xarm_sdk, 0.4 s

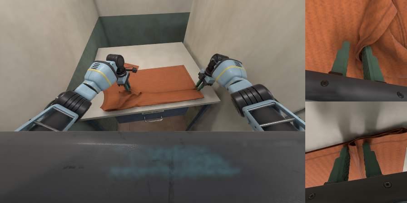R 600 -321 172, -5 23 -97, -99 -15 2, 23. L 589 168 180, -3 -15 -99, -99 12 1, 22. Base. Head 0 54. Camera 93 0 714, 58 0 -81, 0 -100 0
right.set_servo_cartesian([599.5, -321.0, 172.2, 178.9, 13.9, -81.6])
right.set_gripper_position(177)
left.set_servo_cartesian([589.3, 168.2, 179.7, 179.4, -8.8, -97.0])
left.set_gripper_position(172)
base.move(0.0, 0.0, 0.0)
head.move(0.0, 54.4)

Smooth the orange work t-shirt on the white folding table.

right.set_servo_cartesian([621.2, -317.8, 171.3, 186.6, 13.9, -80.7])
left.set_servo_cartesian([618.6, 170.2, 179.6, 189.3, -5.0, -94.6])
left.set_gripper_position(208)
base.move(-0.2, 0.0, 0.0)
head.move(0.1, 54.4)
